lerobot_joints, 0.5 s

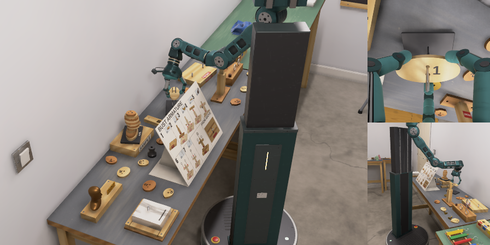R joints -53 33 62 40 -98 88, 310 415 107, 0 0 -100, 85 -52 0, 64, tips 0 -40 152, 34 19 151, -37 21 152. Torso joints 826. Base. Camera -1771 415 1409, 81 -2 -58, -3 -100 0
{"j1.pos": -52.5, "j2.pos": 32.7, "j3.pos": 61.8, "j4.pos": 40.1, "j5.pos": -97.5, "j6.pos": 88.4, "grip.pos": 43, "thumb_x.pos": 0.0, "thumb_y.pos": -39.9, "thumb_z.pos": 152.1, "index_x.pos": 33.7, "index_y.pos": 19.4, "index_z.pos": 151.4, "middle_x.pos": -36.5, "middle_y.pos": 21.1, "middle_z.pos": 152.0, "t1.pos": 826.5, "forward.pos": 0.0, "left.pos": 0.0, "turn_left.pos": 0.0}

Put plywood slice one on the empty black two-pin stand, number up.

{"j1.pos": -52.5, "j2.pos": 35.4, "j3.pos": 43.9, "j4.pos": 39.8, "j5.pos": -85.8, "j6.pos": 78.6, "grip.pos": 34, "thumb_x.pos": -0.5, "thumb_y.pos": -34.0, "thumb_z.pos": 150.9, "index_x.pos": 23.7, "index_y.pos": 19.0, "index_z.pos": 150.0, "middle_x.pos": -23.6, "middle_y.pos": 12.6, "middle_z.pos": 149.0, "t1.pos": 826.5, "forward.pos": -0.2, "left.pos": 0.0, "turn_left.pos": 0.0}
